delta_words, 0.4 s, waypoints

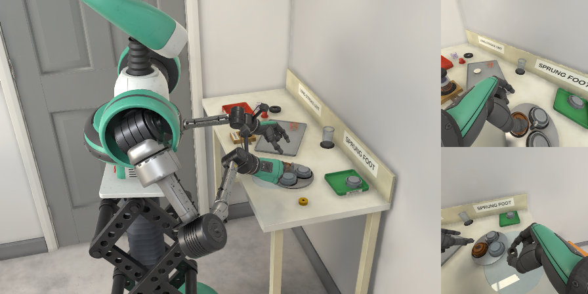R 151 908 1358, 15 72 68, 98 -1 -21, 8, tips 14 30 124, 16 62 125, 7 45 63, -10 41 57, -22 41 52. L 204 918 1544, 60 75 -28, -41 -1 -91, 45, tips 15 -6 125, 15 -88 125, 6 -43 74, -10 -40 66, -21 -39 60. Base. Camera 1020, -2 51 86, 100 3 0

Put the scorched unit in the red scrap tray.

R left 22 down 15 near 34 cw 2 close 8t504516495i502484494m500500500r500502499l500501499 L left 16 down 37 near 14 cw 2 tipleft 1 open 1t500501500i500500500m500500501r500500501l501500500 B500500500
